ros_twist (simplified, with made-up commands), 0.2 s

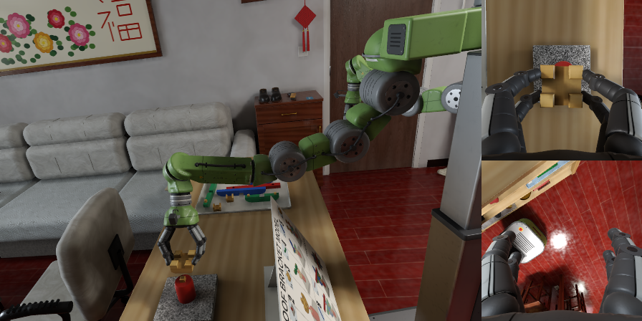R 635 41 249, 1 4 -100, 82 -58 -2, 126, tips 18 -74 147, 18 74 147, -18 74 147, -18 -74 147. L -3 810 142, -43 10 -90, 17 99 3, 55, tips 18 35 146, 18 -36 146, -18 -36 146, -18 35 146. Base. Camera -669 643 705, 91 -4 -40, -9 -99 -12

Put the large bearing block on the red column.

right_twist: {linear: {x: 0.000, y: 0.000, z: 0.000}, angular: {x: 0.00, y: 0.00, z: 0.00}}
right_gripper: {position: 0.126}
right_thumb: {thumb_x: 0.000, thumb_y: 0.000, thumb_z: 0.000}
right_index: {index_x: 0.000, index_y: 0.000, index_z: 0.000}
right_middle: {middle_x: 0.000, middle_y: 0.000, middle_z: 0.000}
right_ring: {ring_x: 0.000, ring_y: 0.000, ring_z: 0.000}
left_twist: {linear: {x: -0.083, y: 0.027, z: -0.024}, angular: {x: -0.09, y: 0.02, z: 0.15}}
left_gripper: {position: 0.040}
left_thumb: {thumb_x: 0.000, thumb_y: 0.000, thumb_z: 0.000}
left_index: {index_x: 0.000, index_y: 0.000, index_z: 0.000}
left_middle: {middle_x: 0.000, middle_y: 0.000, middle_z: 0.000}
left_ring: {ring_x: 0.000, ring_y: 0.000, ring_z: 0.000}
cmd_vel: {linear: {x: 0.000, y: 0.000}, angular: {z: 0.00}}
